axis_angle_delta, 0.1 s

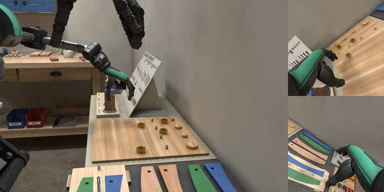R 417 -384 414, 0 0 -100, 100 0 0, 96, tips 15 -12 123, 21 106 124, 4 106 125, -13 107 122, -28 104 102. L 472 300 125, 1 1 -100, -100 -9 -1, 71, tips 15 -4 125, 24 -88 125, 6 -90 125, -10 -40 66, -21 -39 60. Base. Camera 439 -808 445, 12 95 -27, 99 -12 1

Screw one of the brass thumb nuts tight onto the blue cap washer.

right position: 0.0 0.0 0.0; thumb: 0.0 0.0 0.0
left position: 1.4 -5.3 -1.5; rotation: 0.43 -0.71 -0.56 0.1; gripper: 5.8; thumb: 0.0 -0.8 0.0; index: 0.0 0.5 0.0; middle: 0.0 0.6 0.0; ring: 0.0 0.0 0.0; little: 0.0 0.0 0.0
base: 0.0 0.0 0.0
